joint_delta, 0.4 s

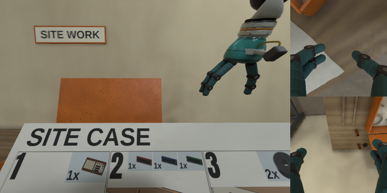R joints 97 78 -72 108 87 -78 -37, 519 -263 301, 42 2 -91, -1 100 1, 126, tips 0 -72 145, 12 71 147, -12 71 146. L joints 77 111 -92 126 -87 62 -102, 287 437 115, 0 0 -100, -68 -73 0, 50, tips 0 34 145, 12 -33 147, -12 -33 146. Torso joints 486. Base. Head 0 5. Camera 200 0 308, 100 0 -9, 0 -100 0

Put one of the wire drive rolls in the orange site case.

R500500500500500499500501t500500500i500500500 L414559446593389392644505t500502500i500498500m500497500 B500500500 E500501
